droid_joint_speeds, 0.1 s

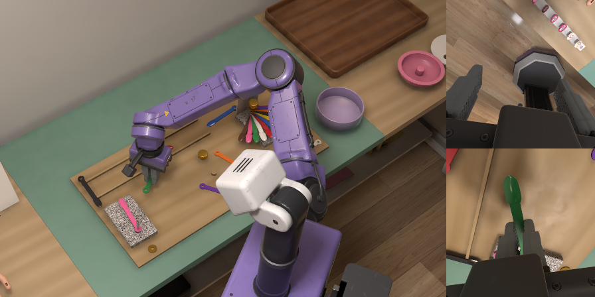R joints 137 56 23 110 87 70 -76, 466 -343 76, 0 -1 -100, -100 -2 0, 11. L joints 152 34 33 88 -11 -101 57, 520 266 326, 0 0 -100, 0 -100 0, 94. Torso joints 724. Base. Camera -49 624 1655, 19 -57 -80, -93 -37 4

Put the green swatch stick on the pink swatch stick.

[-0.27, -0.46, 0.44, 0.02, 0.17, -0.06, -1.41, 1.00, 0.00, 0.00, 0.00, 0.00, 0.00, 0.00, 0.00, 0.00, 0.000, 0.000, 0.000, 0.00]
